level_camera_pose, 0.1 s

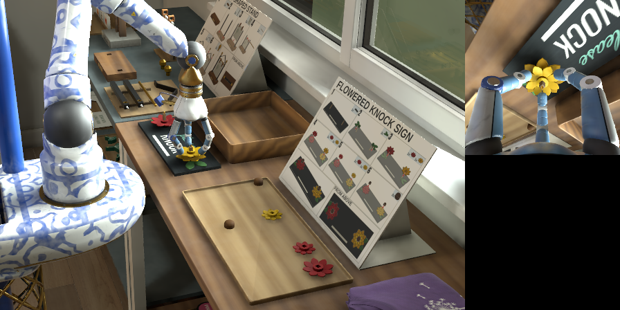R -97 882 1769, -2 100 -2, 79 3 62, 45, tips 0 -29 146, 27 14 146, -28 15 147. Base. Camera 930, 1 46 89, 100 -2 0
R476720692498600498579503562045t500500500i500500500m500500500 B500500500

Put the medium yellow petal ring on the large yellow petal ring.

R476720692498600498579503562030t500501499i496499499m506497498
